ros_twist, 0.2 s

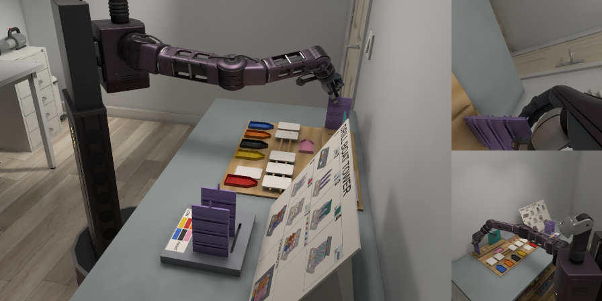R 644 -448 951, 38 -32 -87, 65 76 1, 18, tips 12 24 105, 20 55 105, 5 55 106, -8 33 56, -18 32 50. Base. Camera -268 -1389 1419, 41 78 -47, 89 -46 1

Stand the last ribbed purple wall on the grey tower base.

twist: {linear: {x: 0.000, y: 0.000, z: 0.000}, angular: {x: 0.00, y: 0.00, z: 0.00}}
gripper: {position: 0.007}
thumb: {thumb_x: 0.000, thumb_y: 0.031, thumb_z: 0.000}
index: {index_x: 0.000, index_y: -0.025, index_z: 0.000}
middle: {middle_x: 0.000, middle_y: -0.030, middle_z: 0.000}
ring: {ring_x: 0.000, ring_y: 0.000, ring_z: 0.000}
little: {little_x: 0.000, little_y: 0.000, little_z: 0.000}
cmd_vel: {linear: {x: 0.000, y: 0.000}, angular: {z: 0.00}}
